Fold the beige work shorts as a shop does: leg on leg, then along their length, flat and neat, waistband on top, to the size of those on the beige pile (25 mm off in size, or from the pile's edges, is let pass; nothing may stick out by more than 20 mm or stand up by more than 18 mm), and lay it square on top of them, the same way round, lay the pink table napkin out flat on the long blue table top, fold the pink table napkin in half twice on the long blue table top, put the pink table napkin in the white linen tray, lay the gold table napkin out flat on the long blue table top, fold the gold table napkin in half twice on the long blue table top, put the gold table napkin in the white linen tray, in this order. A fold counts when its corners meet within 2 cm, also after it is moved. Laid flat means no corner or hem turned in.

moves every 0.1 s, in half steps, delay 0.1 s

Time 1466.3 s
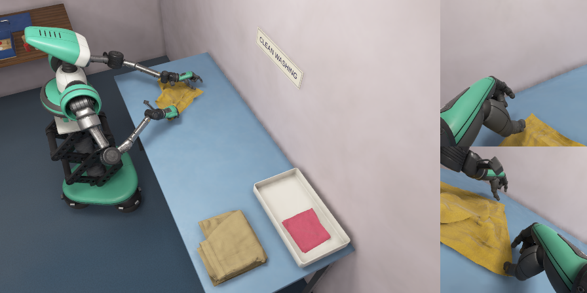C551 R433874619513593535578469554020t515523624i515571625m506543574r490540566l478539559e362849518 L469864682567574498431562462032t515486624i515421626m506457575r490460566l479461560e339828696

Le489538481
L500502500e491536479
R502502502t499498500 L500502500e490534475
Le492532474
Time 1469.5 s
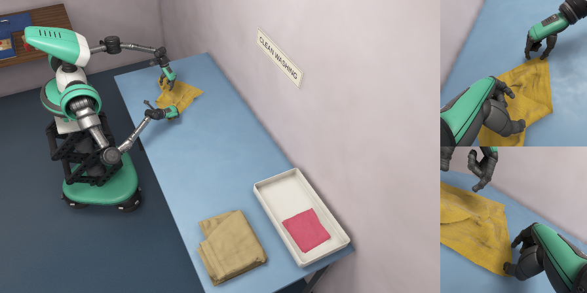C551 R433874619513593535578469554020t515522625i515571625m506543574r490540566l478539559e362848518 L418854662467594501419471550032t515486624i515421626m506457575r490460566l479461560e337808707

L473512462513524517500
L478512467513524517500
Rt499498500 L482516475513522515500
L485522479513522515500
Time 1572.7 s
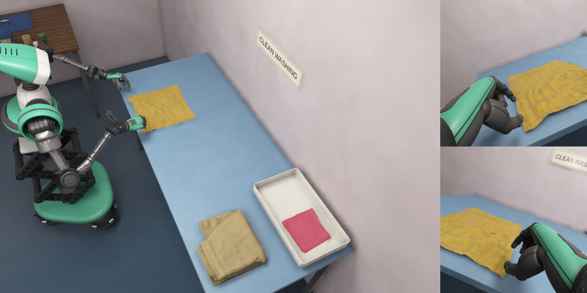C551 R391858586514585551584462539018t515524624i515570625m506543574r490540566l478539559e314860491 L355858662548585477416537461017t515476624i515431626m506457574r490460566l478461560e232818695

hold
L500500500
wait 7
R504502504 L506502502
R509506509 L512504501
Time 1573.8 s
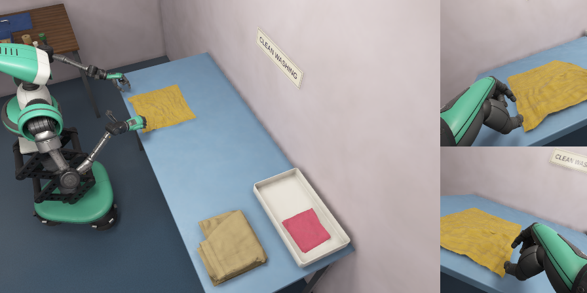C551 R390858586514585551584462539018t515524624i515570625m506543574r490540566l478539559e314860491 L355858662548585477416537461017t515476624i515431626m506457574r490460566l478461560e232818695

R515510513 L518508503
R519512517 L524512504
R523516521 L532516506e528518498
R528518524500500500500 L536518506
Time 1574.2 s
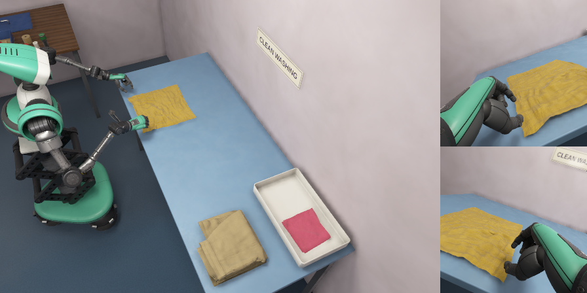C551 R394860589514585551584462539018t515524624i515570625m506543574r490540566l478539559e316861494 L359861663548585477416537462017t515476624i515431626m506457574r490460566l478461560e235821695

R528520524 L537520508
R527522522 L535522508
R525524518 L531524508498498498500
R523526517500500500500 L526528506
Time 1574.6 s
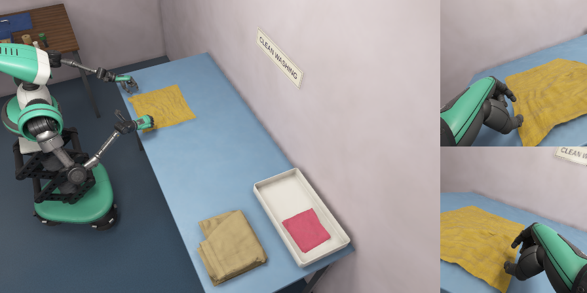C551 R400865594514585551584463539018t515524624i515570625m506543574r490540566l478539559e319862499 L367865665548585477416537462017t515476624i515431626m506457574r490460566l478461560e242826694

R519530513 L520528507
R515526509 L516526507
R508522505 L510522505
R504514502 L504516500
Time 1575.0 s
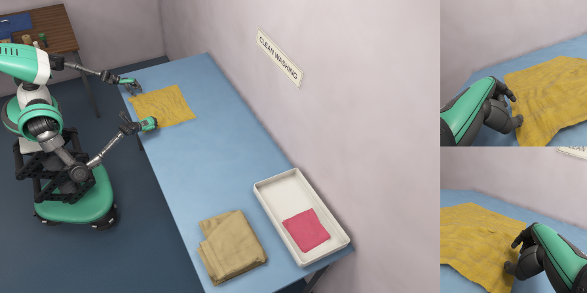C551 R404871597513585551584463540018t515524624i515570625m506543574r490540566l478539559e321862502 L371871666548584477416537461017t515476624i515431626m506457574r490460566l478461560e246830692

R500508500
L500500500
hold
L500500500
hold
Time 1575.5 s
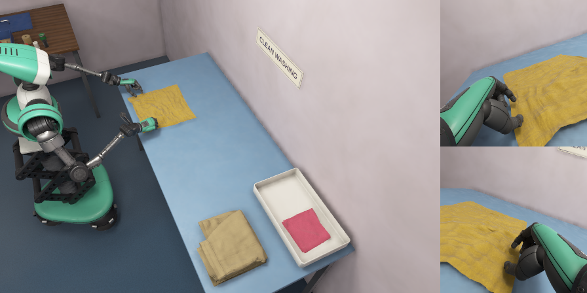C551 R404873597514585551584463539018t515524624i515570625m506543574r490540566l478539559e321862503 L372872666549584477416538461017t515476624i515431626m506457574r490460566l478461560e246832691

R500500500 L500502498
R500502500 L500502498
L500504498
hold
R500500500 L500504498
